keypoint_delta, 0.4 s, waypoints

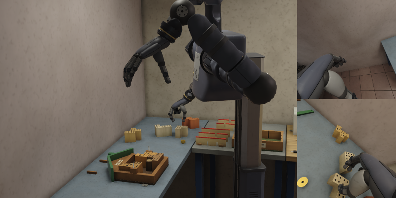R 148 685 2218, 0 100 -1, -96 0 29, 45, tips 15 16 124, 23 76 126, 6 77 126, -10 40 66, -21 39 60. L -10 229 1145, 0 100 0, 100 0 6, 96, tips 15 12 123, 21 -106 124, 4 -106 125, -13 -107 122, -28 -104 102. Base. Camera 797, -1 24 97, 100 4 0

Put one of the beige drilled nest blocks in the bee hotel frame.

R500527500503500499495500502t500500500i500499500m500500500r500500499l500500500 L500500500 B500500500
